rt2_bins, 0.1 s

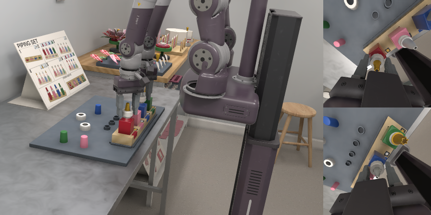R 314 -40 130, 0 0 -100, -76 -65 0, 46. L 317 129 130, -1 0 -100, -76 -65 1, 46. Base. Camera -22 1276 596, 18 -92 -35, -97 -22 10

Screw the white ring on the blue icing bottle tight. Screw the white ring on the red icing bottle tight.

0 128 128 128 128 128 170 130 128 128 128 129 128 170 130 128 128 128
